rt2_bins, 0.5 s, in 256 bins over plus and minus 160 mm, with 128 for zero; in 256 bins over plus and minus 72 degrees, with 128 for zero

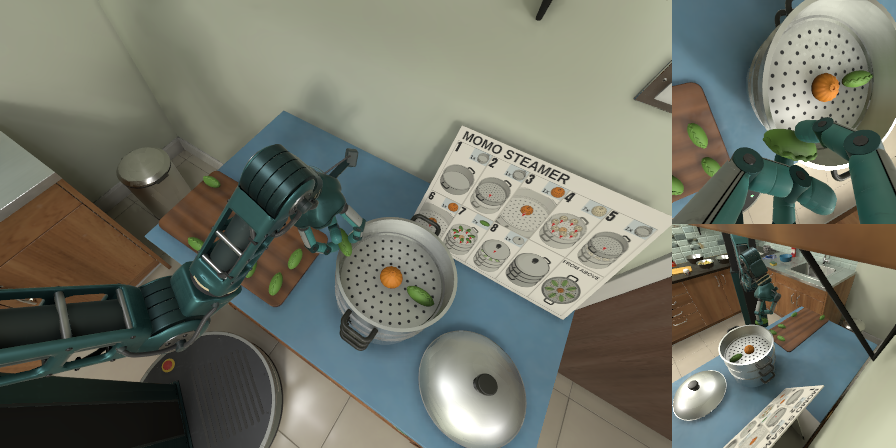R 564 49 239, 31 -25 -91, -24 -95 18, 31, tips 0 30 107, 18 10 152, -18 10 152. Base. Camera 437 -174 739, 23 44 -87, 90 -44 1

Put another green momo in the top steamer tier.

0 160 45 86 126 157 107 228 128 128 128 128 128 128 128 128 128 128 128 128
